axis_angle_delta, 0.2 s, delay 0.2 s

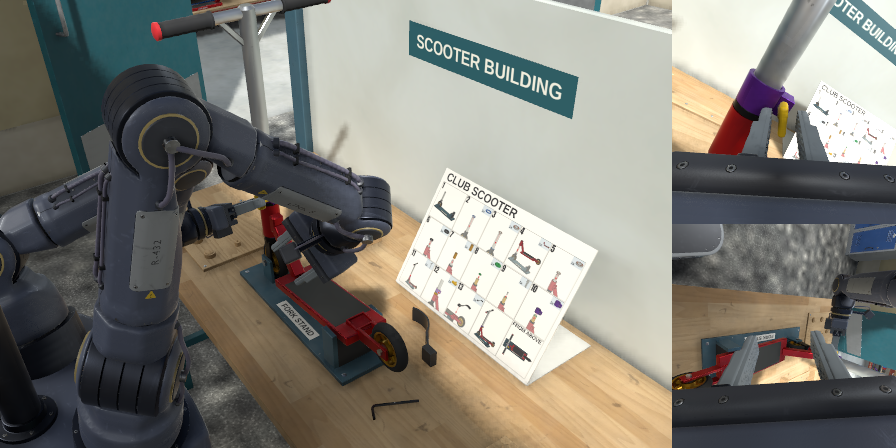R 369 -179 1106, 0 71 -71, 0 71 71, 54. L 601 175 975, 96 -26 -1, -23 -86 45, 25. Base. Camera -204 -821 1723, 61 58 -54, 66 -75 -5

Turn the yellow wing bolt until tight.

right position: 0.0 0.0 0.0
left position: 0.0 0.0 0.0; rotation: -0.44 0.73 -0.53 0.1; gripper: 4.4
base: 0.0 0.0 0.0
